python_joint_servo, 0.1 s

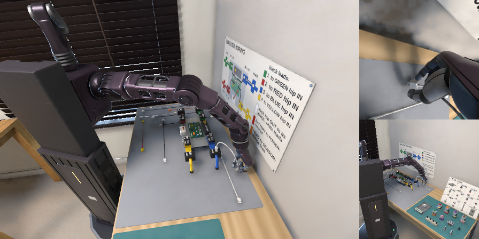R joints 30 98 -101 58 114 -43 61, 57 -685 20, -19 38 -90, -34 -89 -30, 11, tips 13 23 105, 13 56 105, 6 37 62, -8 34 56, -18 33 50. Torso joints 613. Base. Camera -435 -604 646, 76 26 -60, 27 -96 -8
arm.servo_j([0.525, 1.704, -1.767, 1.012, 1.984, -0.756, 1.059])
arm.gripper.move(0.011)
arm.move_thumb(0.013, 0.023, 0.105)
arm.move_index(0.013, 0.056, 0.105)
arm.move_middle(0.006, 0.037, 0.062)
arm.move_ring(-0.008, 0.034, 0.056)
arm.move_little(-0.018, 0.033, 0.050)
torso.move(0.613)
base.move(0.000, 0.000, 0.000)

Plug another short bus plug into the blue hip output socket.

arm.servo_j([0.524, 1.705, -1.768, 1.015, 1.983, -0.754, 1.062])
arm.gripper.move(0.010)
arm.move_ring(-0.008, 0.033, 0.055)
arm.move_little(-0.017, 0.033, 0.050)
